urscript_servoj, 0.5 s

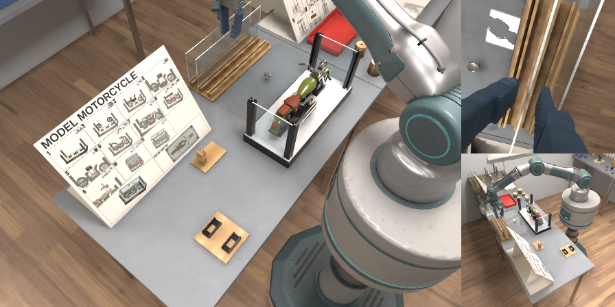R joints 18 65 56 0 59 72, 723 -221 918, -1 1 -100, 100 0 -1, 26. Torso joints 267. Base. Camera 72 545 1706, 36 -42 -83, -78 -63 -2
servoj([0.3085, 1.1335, 0.9795, 0.0026, 1.0367, 1.2565])
rq_move(181)
set_torso([0.267])
set_base([0.000, 0.000, 0.0000])

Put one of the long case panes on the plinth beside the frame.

servoj([0.3150, 1.1487, 1.0164, -0.0019, 0.9798, 1.2525])
set_base([0.000, 0.000, -0.0001])
